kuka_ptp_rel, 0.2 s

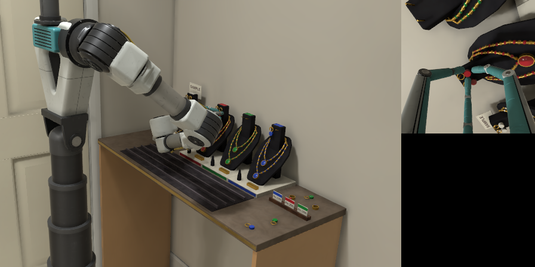R joints 49 21 -99 85 -44 -81 -6, 692 -9 184, 100 -8 1, 7 86 -51, 18, tips 0 -15 199, 13 8 199, -15 8 199. Torso joints 495. Base. Camera -651 -1277 722, 66 68 -32, 72 -69 4

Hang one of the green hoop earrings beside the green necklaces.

PTP_REL {A1 -0.09, A2 0.08, A3 -0.01, A4 0.34, A5 -0.08, A6 -0.23, A7 -0.16}
GRIP(20.2)
SET_thumb({thumb_x 0.0, thumb_y -1.9, thumb_z 1.1})
SET_index({index_x 0.8, index_y 0.9, index_z 1.2})
SET_middle({middle_x 0.1, middle_y -0.2, middle_z 1.1})
